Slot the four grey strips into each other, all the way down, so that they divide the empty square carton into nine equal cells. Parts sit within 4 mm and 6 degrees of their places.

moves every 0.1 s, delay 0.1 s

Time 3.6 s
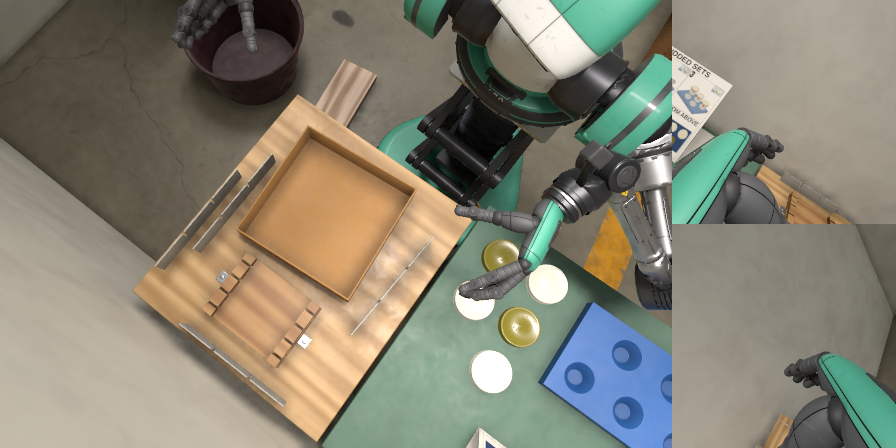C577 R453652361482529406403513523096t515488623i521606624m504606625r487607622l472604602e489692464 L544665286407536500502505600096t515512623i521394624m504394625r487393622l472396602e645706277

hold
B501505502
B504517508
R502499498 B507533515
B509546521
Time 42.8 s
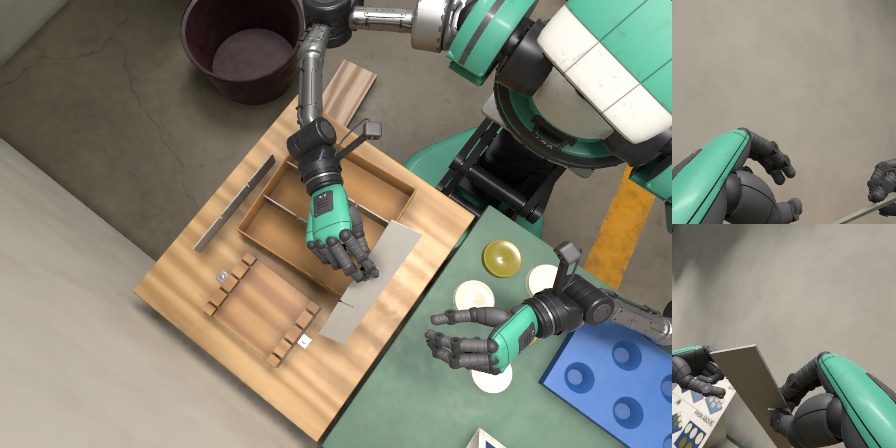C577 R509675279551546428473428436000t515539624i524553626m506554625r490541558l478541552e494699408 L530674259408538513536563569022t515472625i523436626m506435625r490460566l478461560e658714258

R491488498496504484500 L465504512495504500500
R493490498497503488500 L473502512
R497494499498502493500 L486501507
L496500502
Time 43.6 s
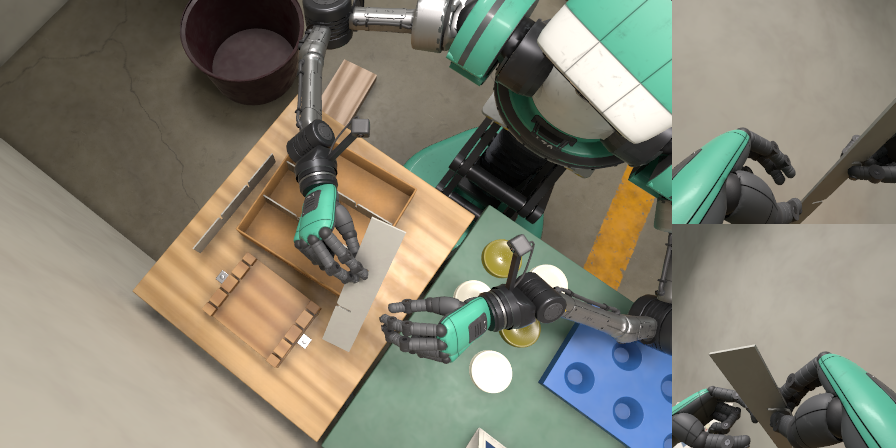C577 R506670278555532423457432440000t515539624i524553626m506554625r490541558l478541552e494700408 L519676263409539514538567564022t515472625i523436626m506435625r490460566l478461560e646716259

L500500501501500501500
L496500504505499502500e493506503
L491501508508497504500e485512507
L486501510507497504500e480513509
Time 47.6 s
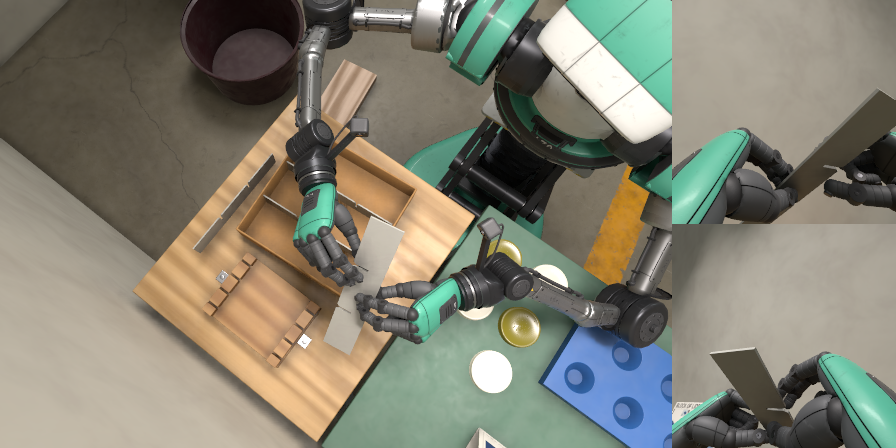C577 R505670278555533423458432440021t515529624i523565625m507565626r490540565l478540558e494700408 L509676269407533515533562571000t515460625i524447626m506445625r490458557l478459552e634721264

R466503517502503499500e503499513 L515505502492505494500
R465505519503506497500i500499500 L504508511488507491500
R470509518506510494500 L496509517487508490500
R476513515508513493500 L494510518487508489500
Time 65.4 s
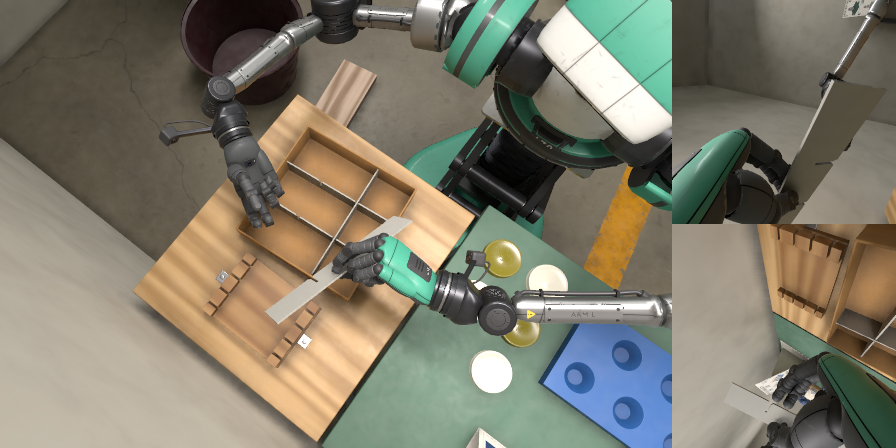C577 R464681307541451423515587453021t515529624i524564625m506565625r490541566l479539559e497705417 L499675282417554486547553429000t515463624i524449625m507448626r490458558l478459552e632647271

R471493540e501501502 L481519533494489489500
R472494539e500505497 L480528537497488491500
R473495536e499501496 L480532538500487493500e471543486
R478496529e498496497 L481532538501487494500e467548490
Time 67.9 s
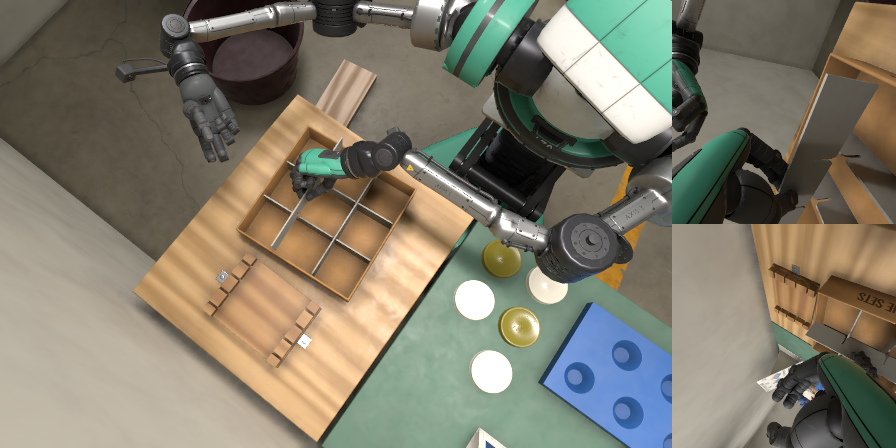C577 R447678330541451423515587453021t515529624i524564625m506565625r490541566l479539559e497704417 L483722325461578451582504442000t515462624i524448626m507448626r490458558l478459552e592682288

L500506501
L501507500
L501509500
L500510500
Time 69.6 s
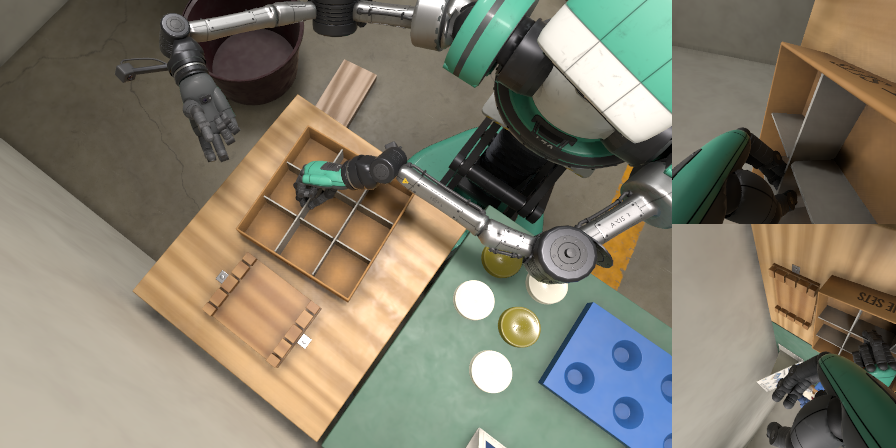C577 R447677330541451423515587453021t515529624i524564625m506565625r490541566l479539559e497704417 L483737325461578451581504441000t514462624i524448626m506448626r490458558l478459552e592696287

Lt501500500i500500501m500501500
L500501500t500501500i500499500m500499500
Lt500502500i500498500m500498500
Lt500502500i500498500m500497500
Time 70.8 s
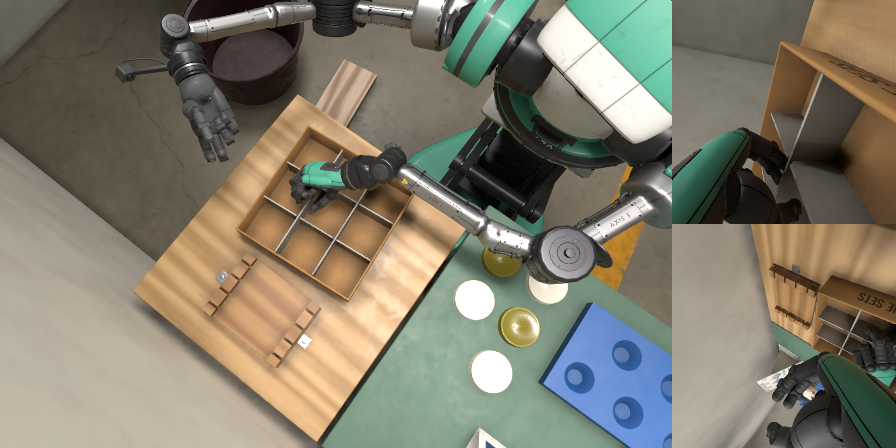C577 R447677330541451423515587453021t515529624i524564625m506565625r490541566l479539559e497704417 L483737325461578451581504441022t515472625i524435626m506435625r490459561l478460556e592696287

L507461497t500501500r500500502
L516461493t500503500i500497500m500497500r500500502l500500501e510474485
L529467488e520470475
L539473484t500505500i500496500m500495500r500500502l501501501e528475469
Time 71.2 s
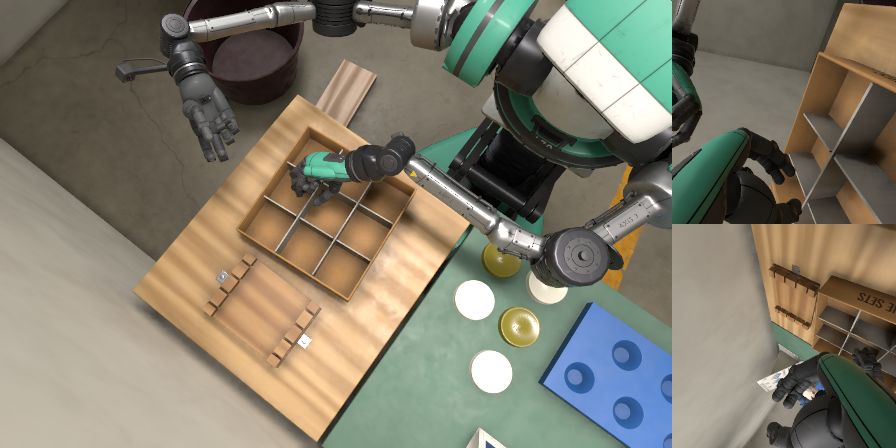C577 R447678330541451423515587453021t515529624i524564625m506565625r490541566l479539559e497704417 L487720323461578451581504441025t515473625i524433626m506433625r490459564l478460559e596685281

L543477482r500501501
L543479482t500504500i500496500m500496500r500501501
L542480482t500504500i500496500m500496500
L537482484t500504500i500496500
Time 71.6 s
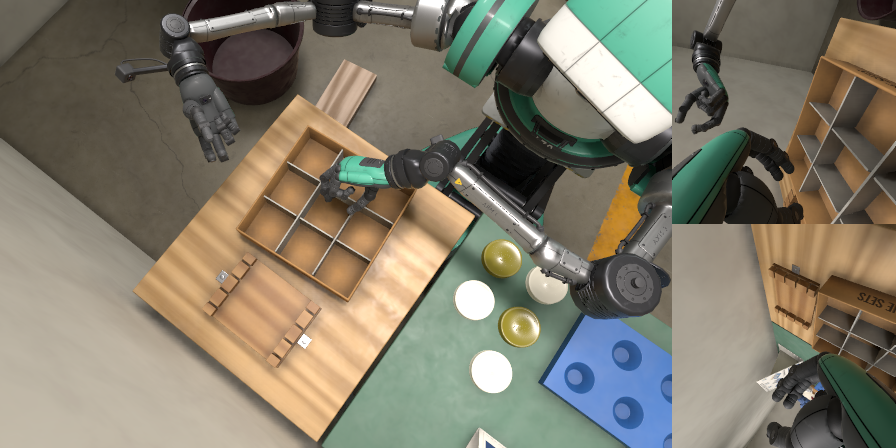C577 R447677330541451423515587453021t515529624i524564625m506565625r490541566l479539559e497704417 L503711317460578451581504441033t515477625i524429626m506429625r490460566l479461559e606681271

L530485488m500497500
L520491492t500502500
L509497496
L502499499
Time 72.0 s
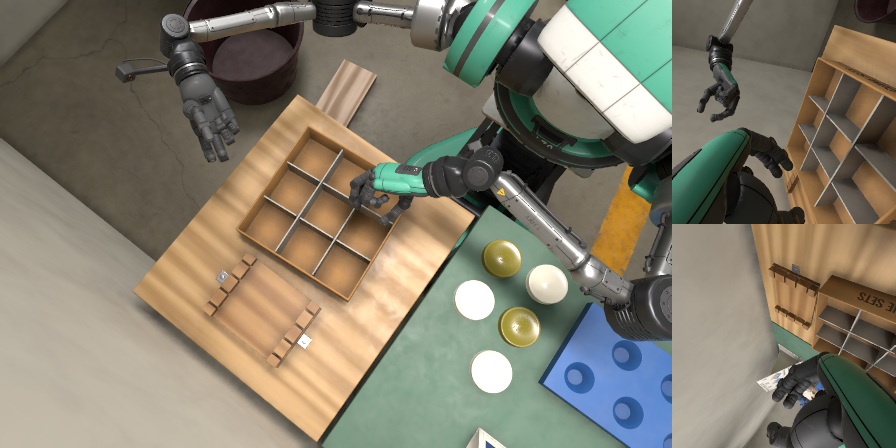C577 R448677330541451423515587453021t515529624i524564625m506565625r490541566l479539559e497704417 L516705311461578451581504441041t515481624i524426626m506425625r490460566l479461559e617679264

hold
hold
hold
hold
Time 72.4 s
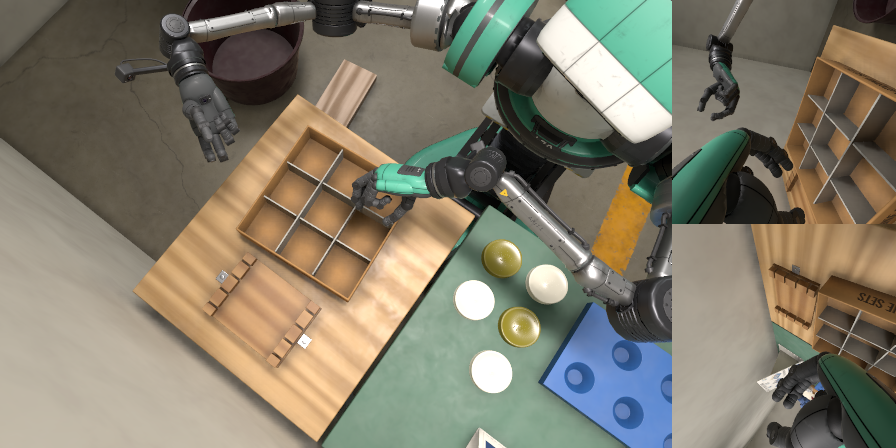C577 R447677330541451423515587453021t515529624i524564625m506565625r490541566l479539559e497704417 L516705311461578451581504441041t515481624i524425626m506425625r490460566l479461559e617679264

hold
hold
hold
hold
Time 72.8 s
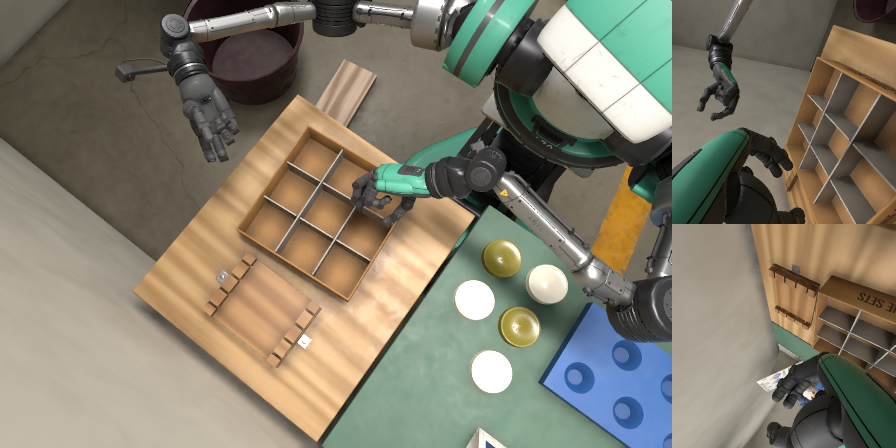C577 R447677330541451423515587453021t515529624i524564625m506565625r490541566l479539559e497704417 L516705311461578451581504442041t515481624i524425626m506425625r490460566l479461559e617679264

hold
hold
hold
hold
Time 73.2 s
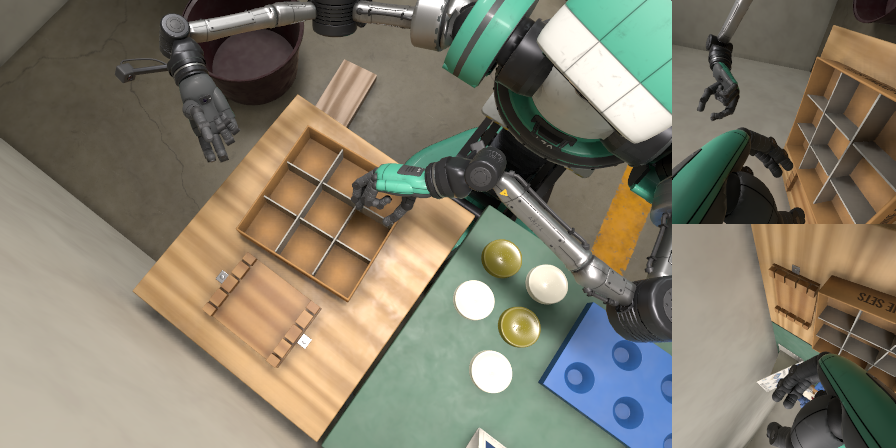C577 R447677330541451423515587453021t515529624i524564625m506565625r490541566l479539559e497704417 L516705311461578451581504442041t515481624i524425626m506425625r490460566l479461559e617679264

done
